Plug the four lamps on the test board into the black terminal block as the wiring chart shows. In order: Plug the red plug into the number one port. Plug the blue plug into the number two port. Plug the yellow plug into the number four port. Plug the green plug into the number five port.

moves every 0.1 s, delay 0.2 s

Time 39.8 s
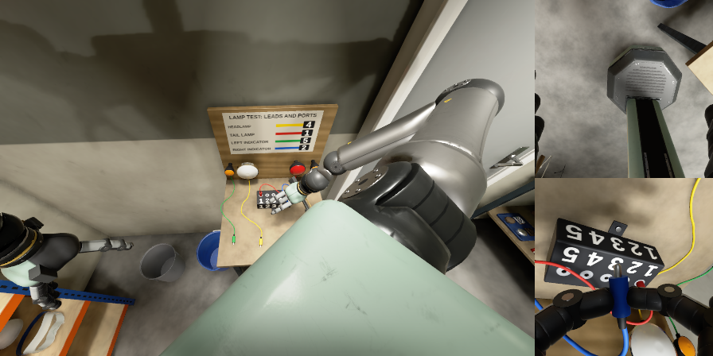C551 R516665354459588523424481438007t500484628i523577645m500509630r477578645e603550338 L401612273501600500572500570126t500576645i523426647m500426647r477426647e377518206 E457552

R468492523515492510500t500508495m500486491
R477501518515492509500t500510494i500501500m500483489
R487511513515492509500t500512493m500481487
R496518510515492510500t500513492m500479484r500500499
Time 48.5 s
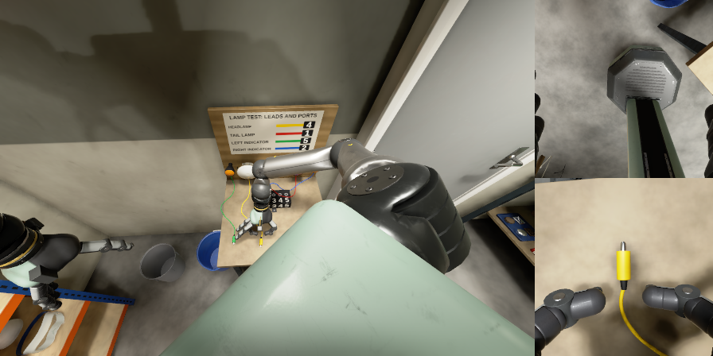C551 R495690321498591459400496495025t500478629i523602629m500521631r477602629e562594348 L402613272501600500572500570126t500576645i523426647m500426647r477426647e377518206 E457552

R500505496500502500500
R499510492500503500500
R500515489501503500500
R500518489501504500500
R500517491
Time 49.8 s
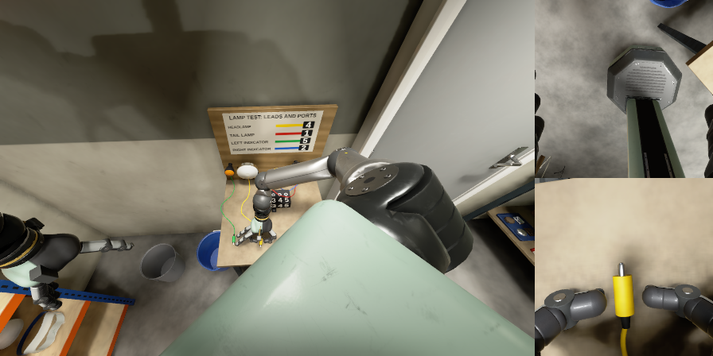C551 R494702317495591460400495501024t500479627i523602629m500521630r477604627e561600345 L401613273501600500572499570126t500576645i523426647m500426647r477426647e376518207 E457552

Rt500503501i500496503m500493498r500494505
Rt500506500i500494505m500489496
R500506500t500511497i500494505m500483491
Rt500516494i500494505m500479486
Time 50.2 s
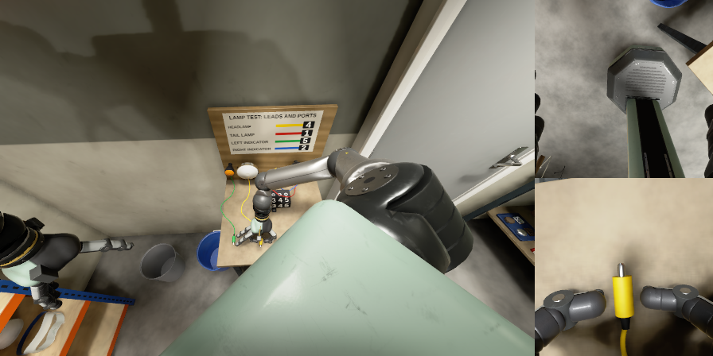C551 R494702317495591460400495501019t500479626i523600631m500516629r477605627e561600345 L401613273501600500572500570126t500576645i523426647m500426647r477426647e377518207 E457552

Rt500514495i500493505m500482489
Rt500514495i500493504m500481489
Rt500515494i500493504m500480488
Rt500516493i500493504m500479487
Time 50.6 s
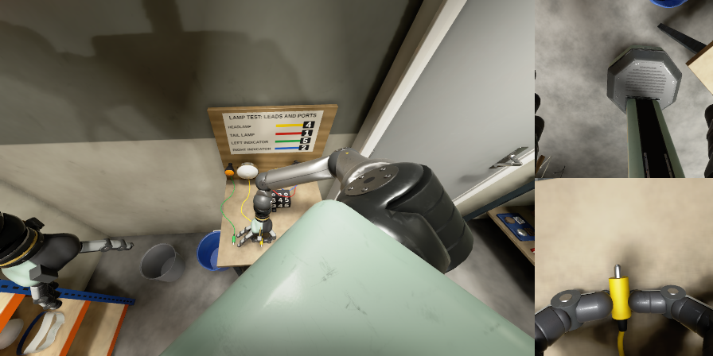C551 R494702317495591460400494501009t500484625i523592637m500511626r477605627e561600345 L401613273501600500572500570126t500576645i523426647m500426647r477426647e377518207 E457552

Ri500494503
Ri500494503m500478486
hold
Ri500497502
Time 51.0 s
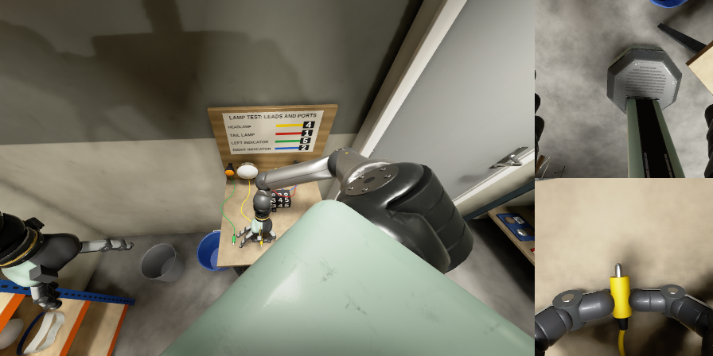C551 R494702317495591460400495500008t500485626i523584641m500511627r477604627e561600345 L401613273501600500572500570126t500576645i523426647m500426647r477426647e377518207 E457552

R500504499
R500501499i500497502
R500495499
R501487500500500499500
R503480503503498501500i500498501m500477483r500494505
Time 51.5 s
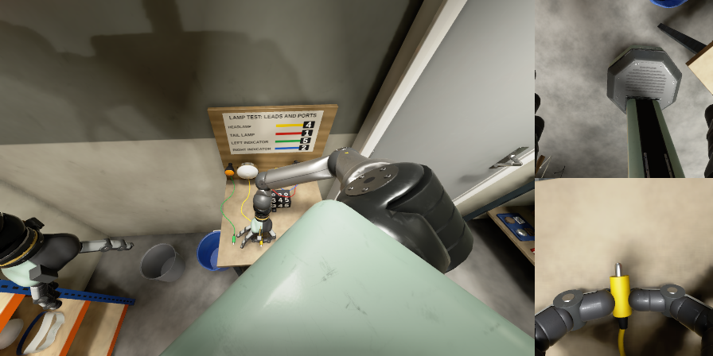C551 R494701317495591460400495500008t500485627i523580644m500511629r477603628e562599345 L401613273501600500572500570126t500576645i523426647m500426647r477426647e377518207 E457552

R504477507507496503500t500512493i500497501m500481487r500494505
R506477511511494505500t500509495i500495502m500486491r500494505
R508477514513492507500t500506497m500490494r500493505
R508478516514492508500i500499501r500493504
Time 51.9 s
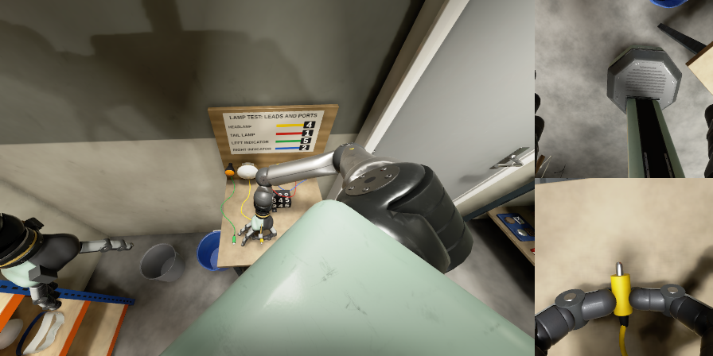C551 R495693319494594466400492496008t500485628i523577645m500511629r477596634e568593347 L402612272501600500572500570126t500576645i523426647m500426647r477426647e377518206 E457552

R508479516514492508500i500501500r500493504
R509479516514491507500i500502499r500493504
R509480517514491507500r500493504
R510482520514492508500
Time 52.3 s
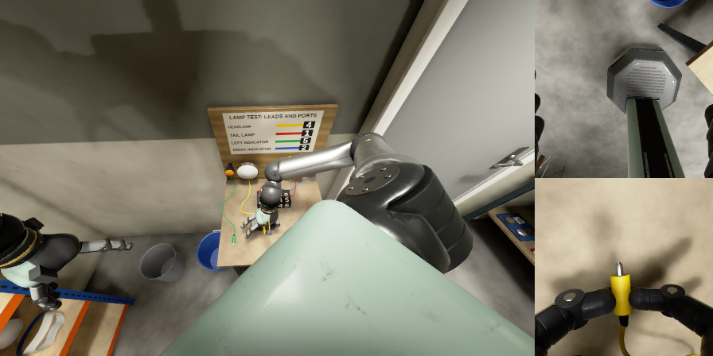C551 R498684327485598485403483481008t500485628i523576646m500511629r477588640e578584347 L402612272501600500572500570126t500576645i523426647m500426647r477426647e377518206 E457552

R511484522515492508500i500501500r500494503
R512486524515492508500t500509496i500501500m500488494r500494503
R512488525514492508500
R513488527514492508500t500510495m500485491r500498501
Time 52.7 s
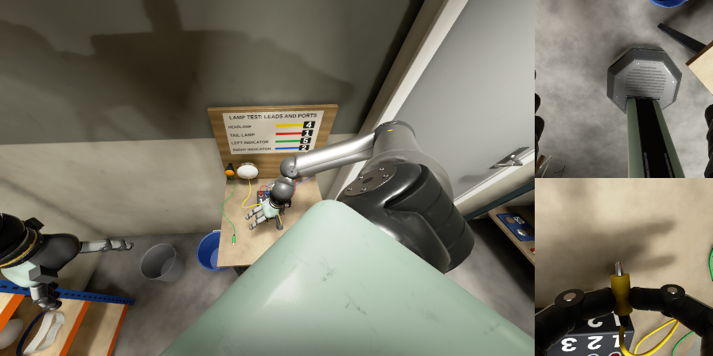C551 R502677337474597504409478464008t500485628i523577645m500511629r477581643e590573345 L402612272501600500572500570126t500576645i523426647m500426647r477426647e377518206 E457552

R514488527514491508500m500486492
R514489526515491508500t500510494m500483489
R513489526515492508500t500512493m500481488
R513488527515492508500t500514491m500479485
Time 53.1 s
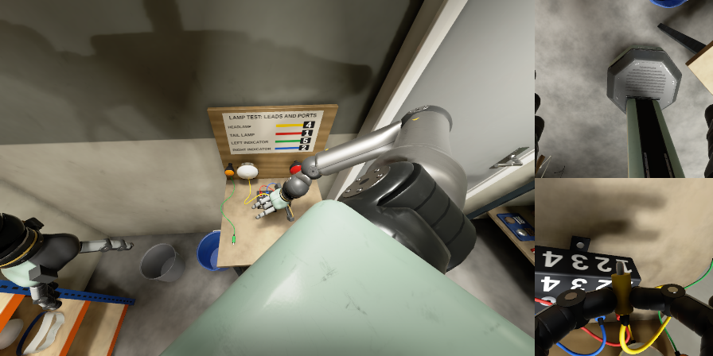C551 R507672350462590520418476448008t500486628i523577645m500511630r477578645e599560341 L401613273501600500572500570126t500576645i523426647m500426647r477426647e377518206 E457552

R513489526515491508500t500515490m500477483
R511492524515491508500t500517488m500475480
R508495522514492508500t500517489
R506502517514492508500t500515490m500476483r500499500
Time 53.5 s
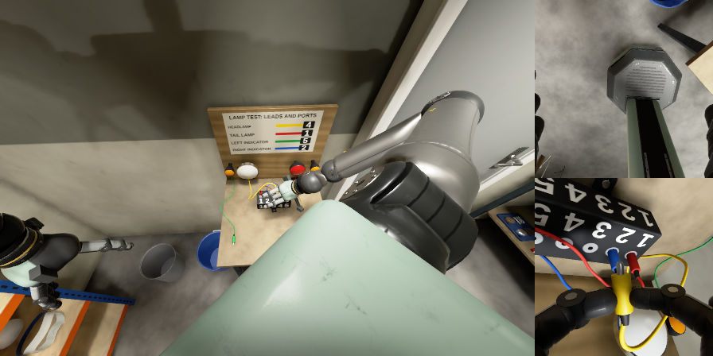C551 R512667362448579533428480433007t500486628i523577645m500511630r477578645e602553338 L401613273501600500572500570126t500576645i523426647m500426647r477426647e377518207 E457552

R504508511515492508500i500499500m500477483
R501511508515492508500m500476483
R501513507515492508500t500513491m500479485
R500514505514492507500t500510494i500499500m500483489r500499501
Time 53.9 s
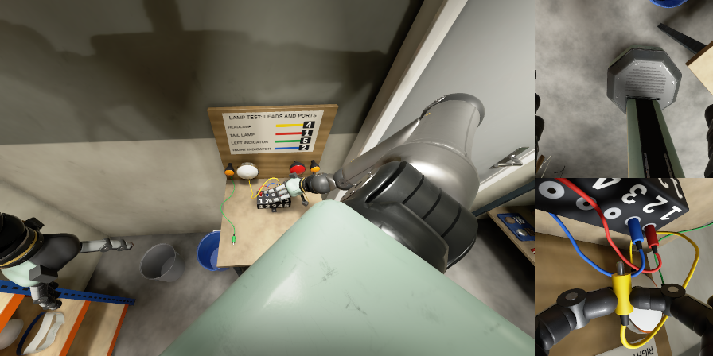C551 R514669370435564541439488422007t500486628i523577646m500511630r477577645e602560338 L401613273501600500572500570126t500576645i523426647m500426647r477426647e377518206 E457552

R500515505513493507500t500508495m500487492
R500515503510495505500i500501500
R500515501506497503500r500501500e491523500
R500512500
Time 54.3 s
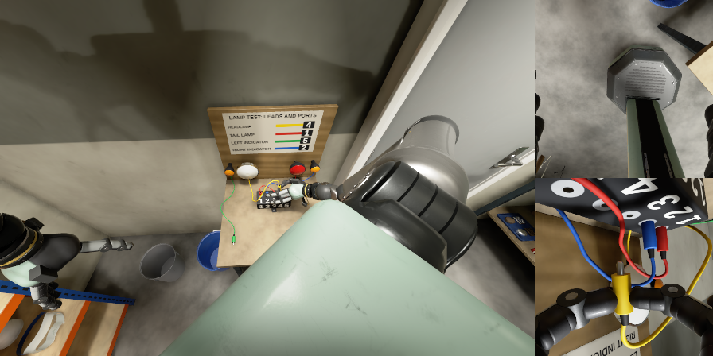C551 R514675373424548544449498414007t500486628i523575646m500511630r477576646e599573337 L401613273501600500572500570126t500576645i523426647m500426647r477426647e377518206 E457552

R499507500501500501500
R500503499
hold
hold
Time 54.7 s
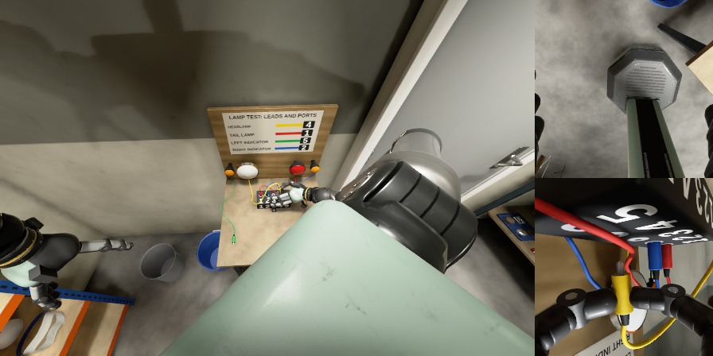C551 R514680373422544544451500413007t500486628i523577645m500511630r477578645e597578337 L401612273501600500572500570126t500576645i523426647m500426647r477426647e377518206 E457552

R501502499501500503500
R502505499502500507500
R503507498503500508500
R503506498503500507500
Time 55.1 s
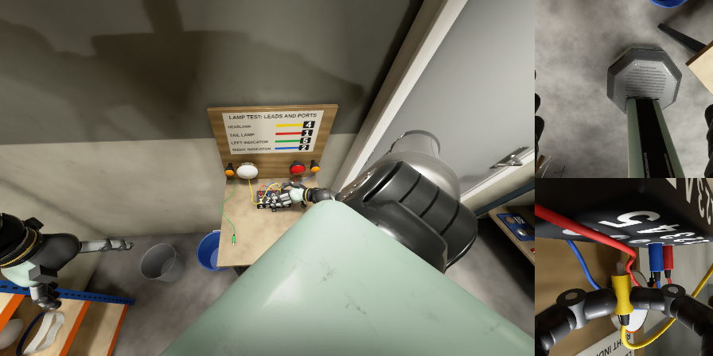C551 R514681374420541544451499413007t500486628i523577645m500511630r477578645e596581336 L401612273501600500572500570126t500576645i523426647m500426647r477426647e377518207 E457552

R501506497
R500505498
R500504499
R500503498
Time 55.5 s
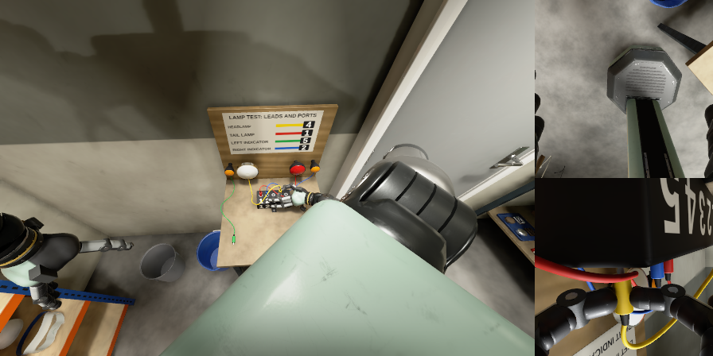C551 R515684373417533545451497413007t500486628i523577645m500511630r477578645e594588334 L401612273501600500572500570126t500576645i523426647m500426647r477426647e377518206 E457552

Rt500509494m500485490
Rt500511493m500482488
Rt500513492m500480486
Rt500514491m500478484
R501501498t500517488m500474480
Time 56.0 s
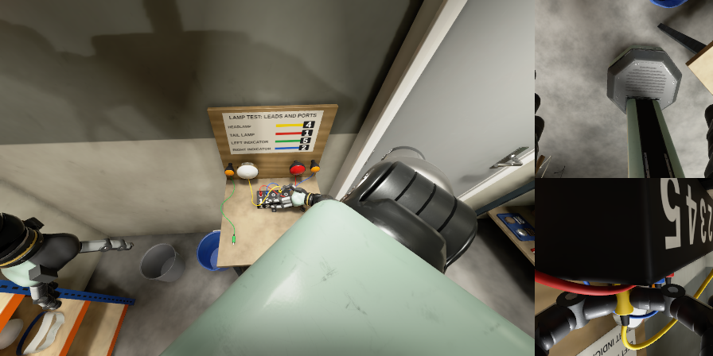C551 R515684374417533546451498413007t500486628i523577645m500511630r477578645e594589334 L401612273501600500572500570126t500576645i523426647m500426647r477426647e377518207 E457552

R501503498
R501506497
R502508497
R502509497
R502511496
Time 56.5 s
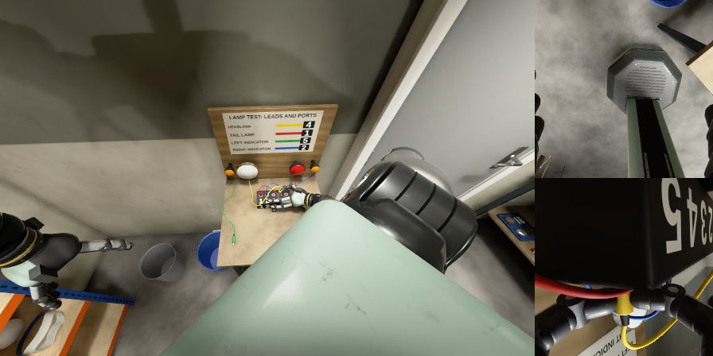C551 R515685374417533546451498413007t500486628i523577645m500511630r477578645e593590334 L401612273501600500572500570126t500576645i523426647m500426647r477426647e377518207 E457552

R503511496
R503508496
R503508496
hold
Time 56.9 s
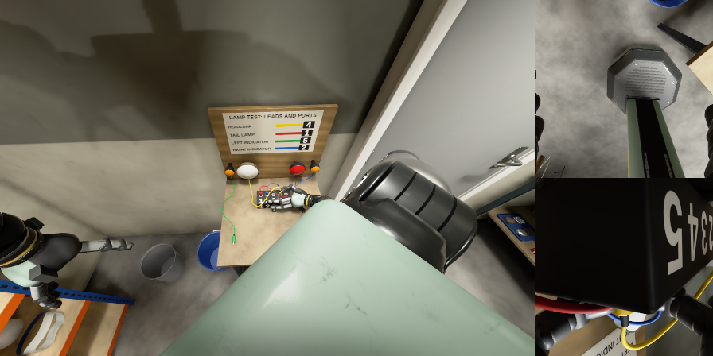C551 R515686374417532546451498413007t500486629i523577645m500511630r477578645e593591333 L401613273501600500572499570126t500576645i523426647m500426647r477426647e377518207 E457552

hold
R502505497
R501502497499500500500
R501499498500500500500
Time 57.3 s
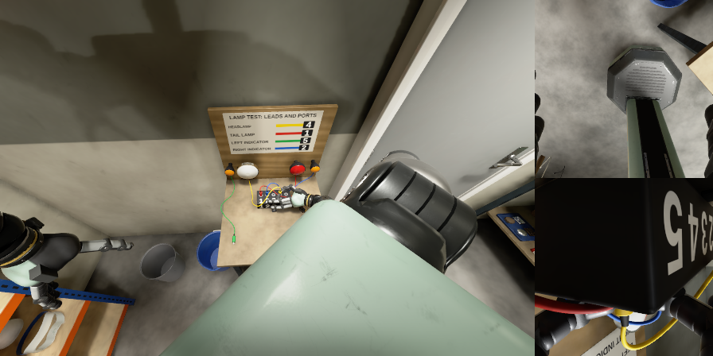C551 R515686374417533546451498413007t500486629i523577645m500511630r477578645e593591334 L401613273501600500572499570126t500576645i523426647m500426647r477426647e377518207 E457552

R500497499
hold
Rt500515491i500499500m500478485r500499500
hold
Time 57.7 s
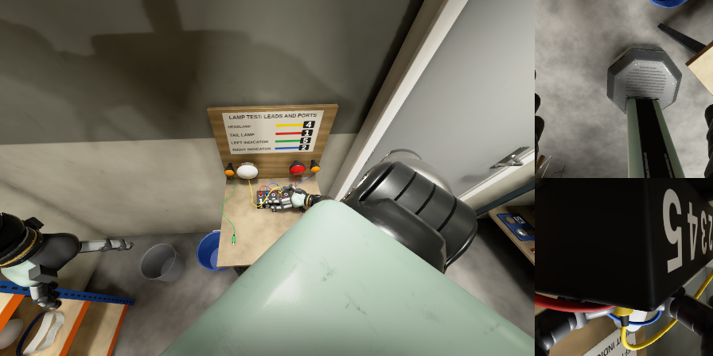C551 R515686373417533546451498413007t500486629i523577645m500511630r477578645e593590333 L401612273501600500572500570126t500576645i523426647m500426647r477426647e377518206 E457552

Rt500516489m500476483
R500497499t500517489i500501500m500475482r500501499
Rt500511492i500508497m500482487r500508496
Rt500500497i500514493m500496496r500514493
Rt500492501i500518489m500507500r500519489
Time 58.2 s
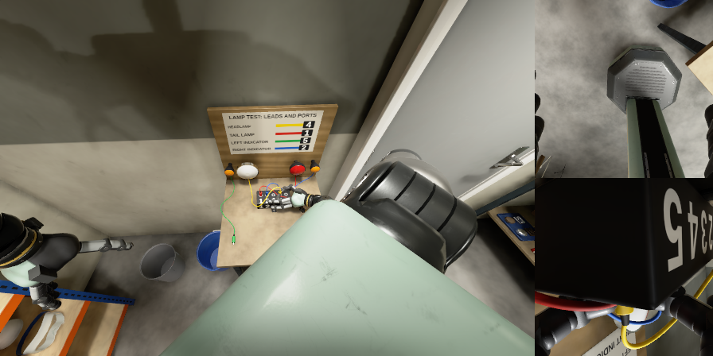C551 R515686373417533546451498413007t500487629i523579645m500512630r477578645e593590333 L401612272501600500572500570126t500576645i523426647m500426647r477426647e377518206 E457552

Rt500491501m500510500
Rt500490502i500513490m500511501r500513490
R500500498500500500500t500495500i500509493m500506501
Rt500499499m500501500
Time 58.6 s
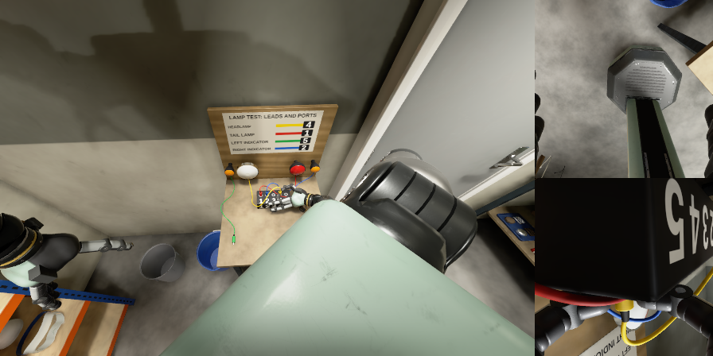C551 R515685374417532546451498413023t500479629i523596634m500520630r477597634e593590333 L401612273501600500572500570126t500576645i523426647m500426647r477426647e377518207 E457552

Rm500499500
R502499497
R505498495
R509494493
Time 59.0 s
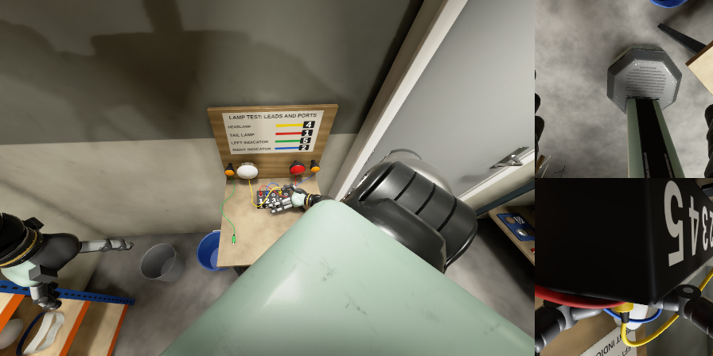C551 R515686373417532546451498413025t500478628i523603629m500521631r477602630e593590333 L401612273501600500572500570126t500576645i523426647m500426647r477426647e377518206 E457552

R512490491
R509487488497502498500
R502485485493503496500
R491486484490505494500
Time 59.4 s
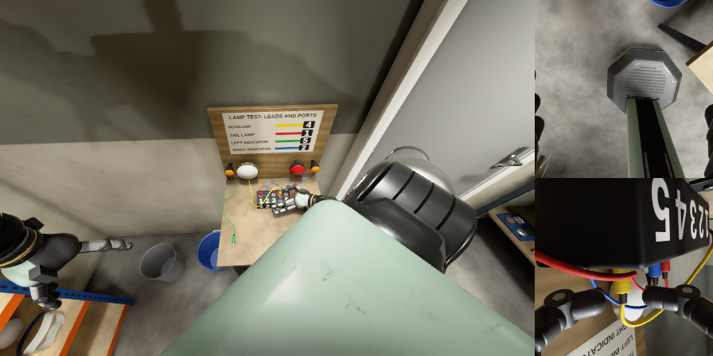C551 R520682370418534546450497414025t500478628i523603629m500521630r477602629e597585333 L401612273501600500572500570126t500576645i523426647m500426647r477426647e377518206 E457552

R482489484487506492500
R478491483486507491500
R478491483485507491500
R478492482485507491500
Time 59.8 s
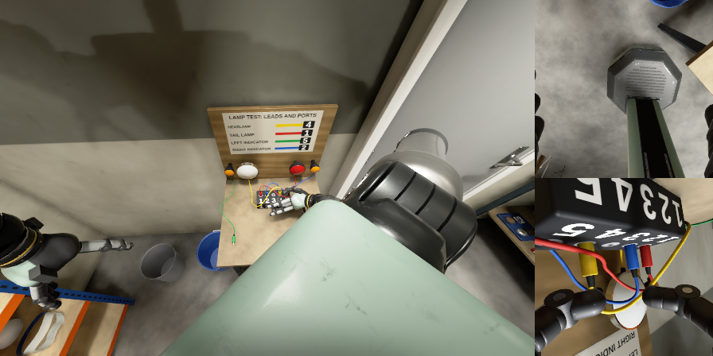C551 R513678363428552546441488420025t500478628i523603629m500521630r477602629e599574337 L401612273501600500572500570126t500576645i523426647m500426647r477426647e377518207 E457552

R478491483485507491500
R478491483485507491500
R478491484485507492500
R477492483484507492500
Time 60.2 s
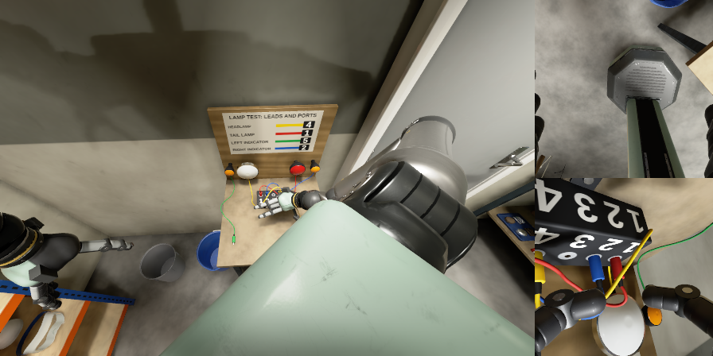C551 R504675356441571539431480431025t500478628i523603629m500521630r477602629e599568339 L401612273501600500572500570126t500576645i523426647m500426647r477426647e377518207 E457552

R477494483484507491500
R477498483485507490500
R477502483485507491500
R477507484484507491500e465525516
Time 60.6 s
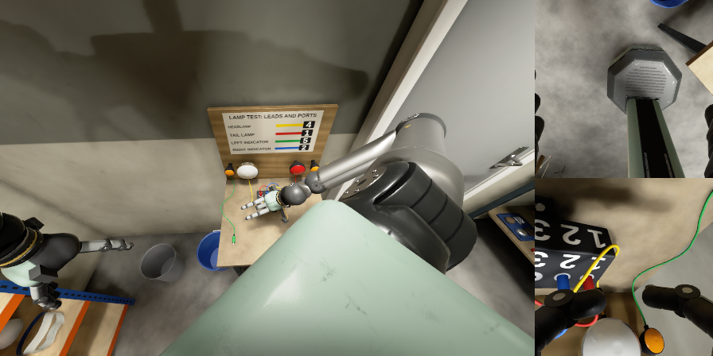C551 R495673348455585527421475444025t500478628i523603629m500521630r477602629e594571342 L401612273501600500572500570126t500576645i523426647m500426647r477426647e377518207 E457552

R478510484484507490500
R478511484484507490500
R477512483484507490500
R477512482484507490500
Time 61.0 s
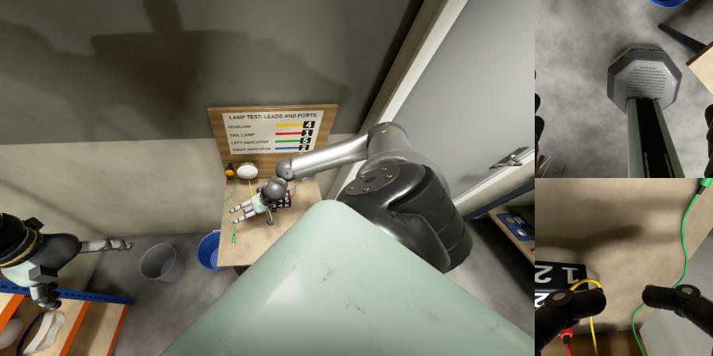C551 R485677342469595510412476458025t500478628i523603629m500521630r477602629e578582348 L402612273501600500572500570126t500576645i523426647m500426647r477426647e377518206 E457552

R478511482484507491500
R478511483485507491500
R478512483485507490500
R478512483485507490500e453512500
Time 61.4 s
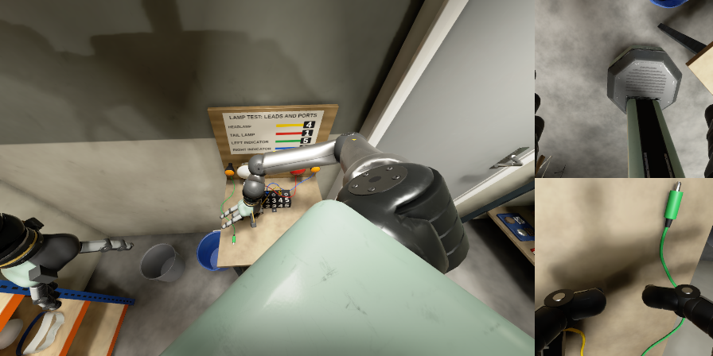C551 R476682334483598490406481473025t500478628i523603629m500521630r477602629e559592350 L402612272501600500572500570126t500576645i523426647m500426647r477426647e377518206 E457552

R479511484485507491500e454504501
R479510485486507492500e456503499
R481510486487506492500e459504496
R487508489490505494500e467502497
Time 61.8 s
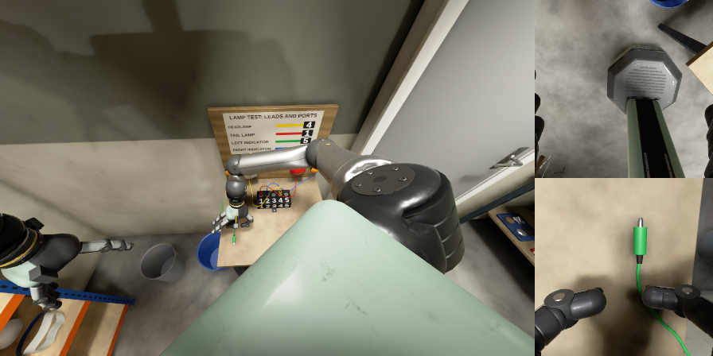C551 R467688327495595469401490487025t500478628i523603629m500521630r477602629e539595350 L402613272501600500572500570126t500576645i523426647m500426647r477426647e377518206 E457552

R491504493494503496500e478499498
R496501496e487498499
R500499498499500500500e496499499
hold
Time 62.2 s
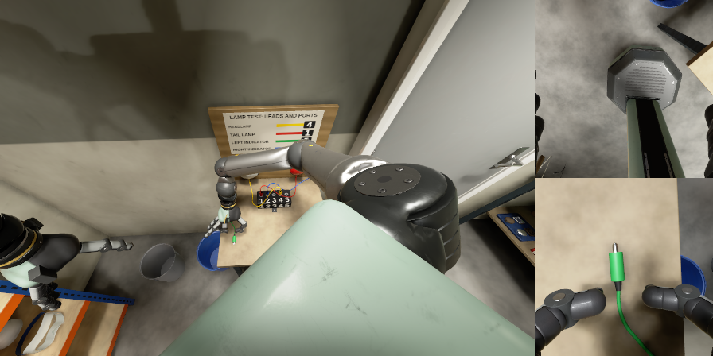C551 R462690323500591459400497493025t500478628i523603629m500521630r477602629e530595349 L402612272501600500572499570126t500576645i523426647m500426647r477426647e377518206 E457552

hold
hold
hold
R502505497
R503511494
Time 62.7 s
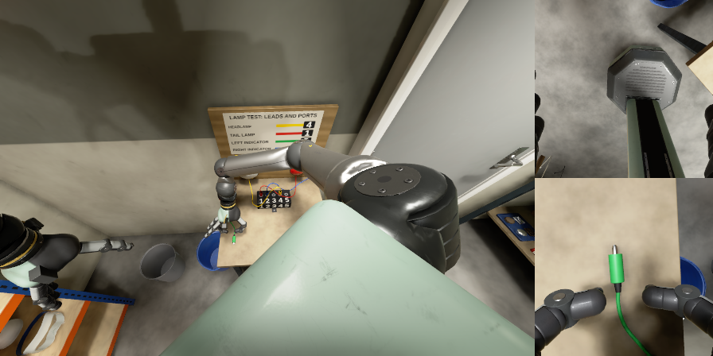C551 R462690323500591459400496493025t500478628i523603629m500521630r477602629e530596349 L402613272501600500572500570126t500576645i523426647m500426647r477426647e377518206 E457552

R504516491
R504518491501499500500
R504518493
R501514496
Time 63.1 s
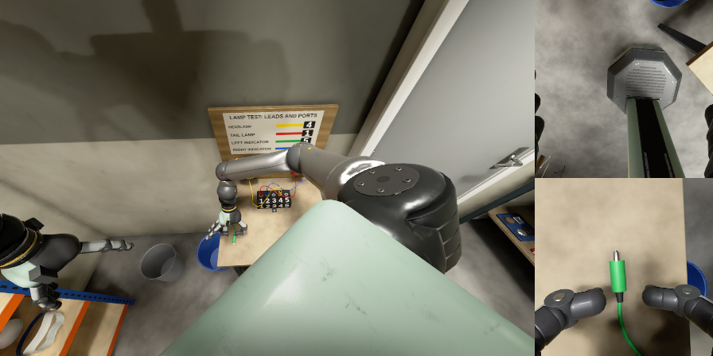C551 R464696321500591459400496492025t500478628i523603629m500521630r477602629e529599347 L402613272501600500572500570126t500576645i523426647m500426647r477426647e377518206 E457552

R501511498
R501508498
R501506499t500500501
R501507499
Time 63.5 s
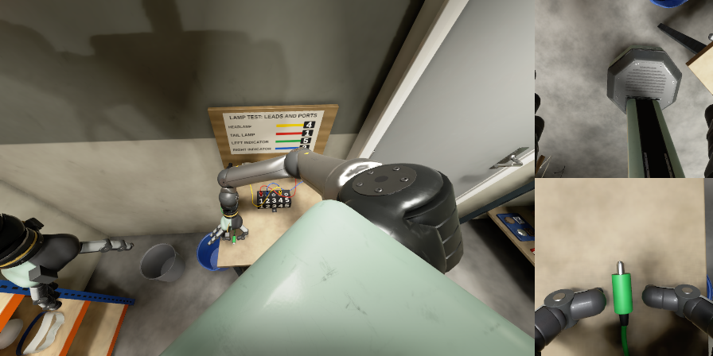C551 R464702319500591459400497492025t500478628i523603629m500521630r477602629e528601345 L402613272501600500572499570126t500576645i523426647m500426647r477426647e377518206 E457552

Rt500500501m500498500
R501507500t500502501i500498502m500494499r500497503
Rt500504500i500494505m500491497r500494505
Ri500493506m500492497r500494505
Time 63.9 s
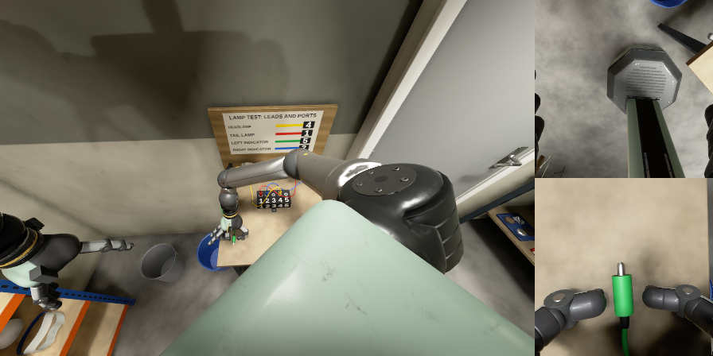C551 R463702320500591460400497492024t500478627i523603629m500520629r477602629e527601345 L401613273501600500572499570126t500576645i523426647m500426647r477426647e377518207 E457552

Rt500505500i500493505m500492497r500494505
Rt500510498i500494505m500487493r500494505
Rt500515496i500494504m500481489r500493505
R499504499i500493504r500493505
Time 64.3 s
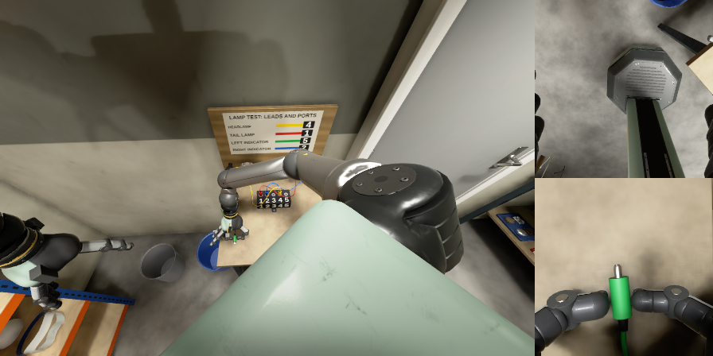C551 R464702320501592460400497492011t500482624i523595636m500511626r477596635e527601345 L401613273501600500572499570126t500576645i523426647m500426647r477426647e377518207 E457552

Rt500515496i500494504m500481489
Rt500515495i500493504m500480488r500495503
Rt500516494i500493504m500479487r500497502
Ri500496502m500478486
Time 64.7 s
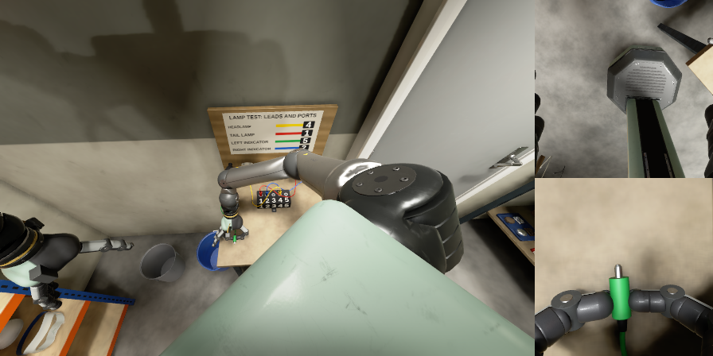C551 R464702320501592460400497492008t500484625i523588640m500510627r477589640e527601345 L401613273501600500572500570126t500576645i523426647m500426647r477426647e377518207 E457552

Ri500496502r500498501
Ri500497501r500499500
hold
R498503498i500497501r500498501
R499500498r500496502
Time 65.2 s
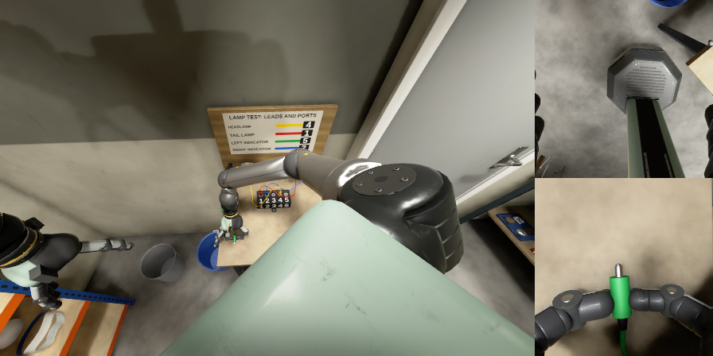C551 R464702320501592460400497492008t500484626i523580644m500510628r477585642e527601345 L401613273501600500572500570126t500576645i523426647m500426647r477426647e377518207 E457552

R499493499
R502485500501499502500
R508478504504497504500t500514492i500499501m500479484r500497501
R514475508508495505500t500510494i500497501m500483488r500496502
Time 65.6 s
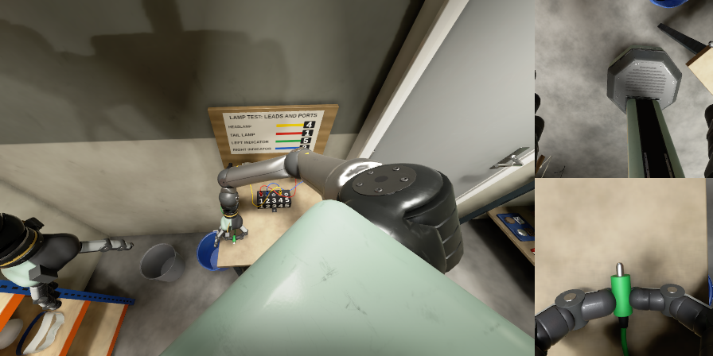C551 R465699320500592460400496491007t500486627i523578645m500511629r477581644e530600346 L402613272501600500572499570126t500576645i523426647m500426647r477426647e378518206 E457552

R519475512511494507500t500507497i500495502m500488493r500495502
R522476515513493508500t500506497i500498501m500490494
R524477517514492509500
R524478517515492509500i500502499r500500499
